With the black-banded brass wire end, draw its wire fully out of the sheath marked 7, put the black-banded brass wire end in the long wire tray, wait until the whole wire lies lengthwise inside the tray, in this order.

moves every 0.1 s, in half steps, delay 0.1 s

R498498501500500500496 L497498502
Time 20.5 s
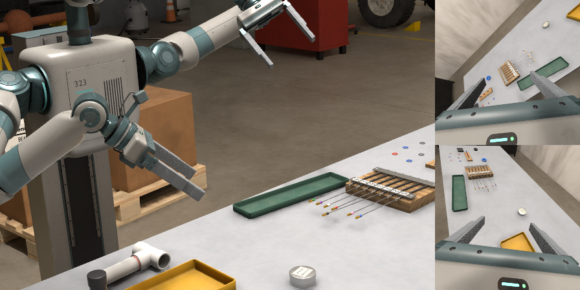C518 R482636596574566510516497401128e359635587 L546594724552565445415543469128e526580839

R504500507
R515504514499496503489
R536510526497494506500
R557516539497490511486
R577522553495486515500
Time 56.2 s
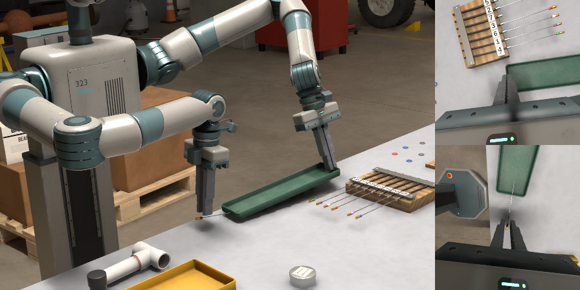C518 R483677651491599494558500418015e421610603 L570675710523595480417508445002e545566797

hold
hold
hold
R498498501500500500485
hold
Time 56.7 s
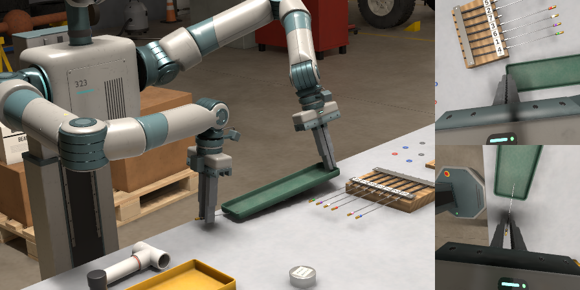C518 R483682651490599493558500419015e422612604 L569674710523595480417509445002e545566797

hold
hold
hold
hold
R492498498
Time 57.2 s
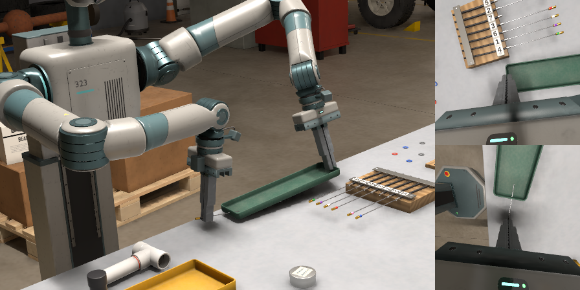C518 R483682651490599493558500419000e423612604 L569674710523595480417508445002e545566797

R487498494
R482498489
R479498487
R478498485
R479498487
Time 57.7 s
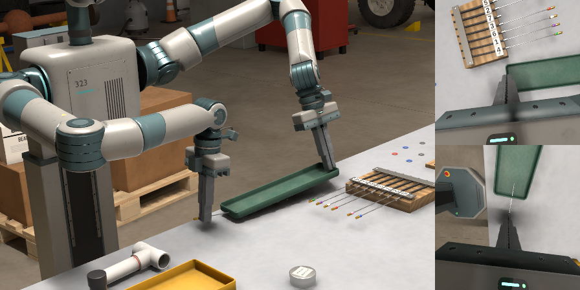C518 R482681651491599493558500419000e421612603 L569675710522595479417508445002e545566797

R482498489
hold
hold
hold
L509496508
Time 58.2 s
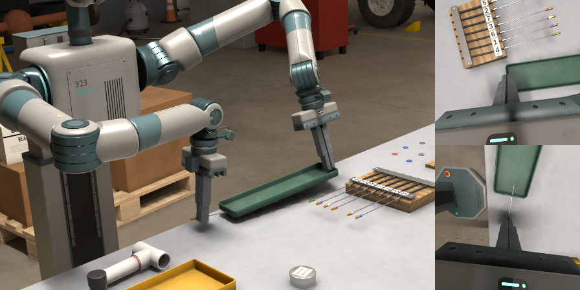C518 R481681650492599494558500419000e419612602 L568675710521595479417507445002e545567797

R486500492 L514496513
R485500490 L518496515
L521498516
R481502488 L523498517
L524498518
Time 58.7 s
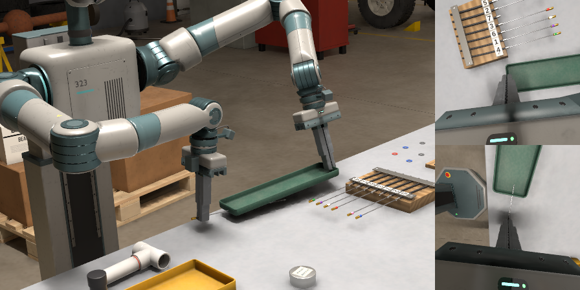C518 R481681650493600494558500419000e419612602 L569675710520595478416505446002e545567798

R478504485
L522496518
R477504483
hold
hold
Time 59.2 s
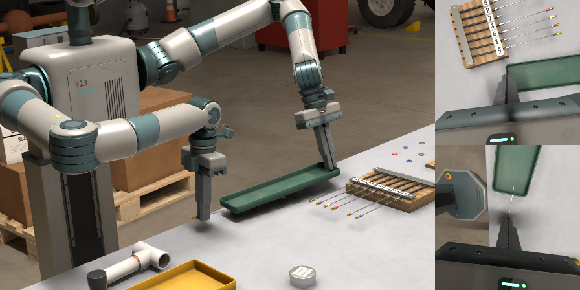C518 R481680650494600495558500419000e418612601 L570675710520595477416504446003e545568799

L522496518
R476504482 L524496518
R473504481 L528496521
L529496522
L532496523
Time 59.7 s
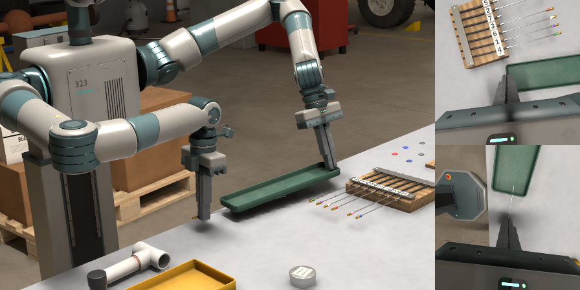C518 R481680651495600496558500419000e418612601 L570674711519595477416503446003e545568800

R468506477 L533496525
hold
hold
hold
hold
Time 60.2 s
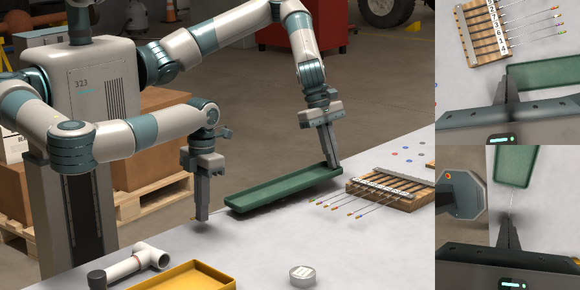C518 R479681649493600494558500419000e417612601 L574674713521595479417506445003e545569801

hold
R498496501
hold
hold
R497498499
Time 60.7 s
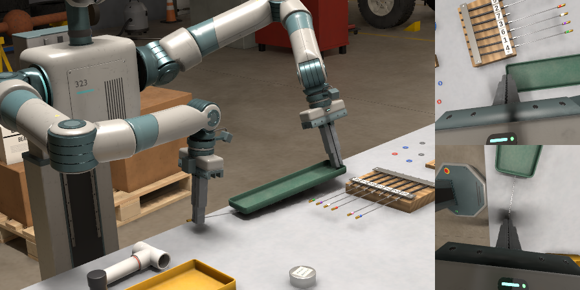C518 R478681648490599493558500419000e417612601 L575674714523595480417508445002e545568801

R490500494
R482504489
R472506484
R465508479502500499500
R460510475502500496500
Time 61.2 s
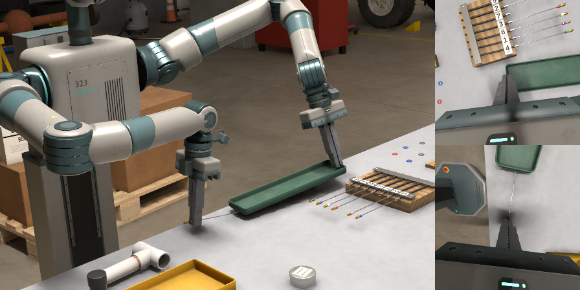C518 R475682646490599493558500419000e415612600 L575674714523595480417508445002e545568801

R455514470504500495500
R452516470505500493500
R453516471507500492500
R459514477507500492500
R468510481
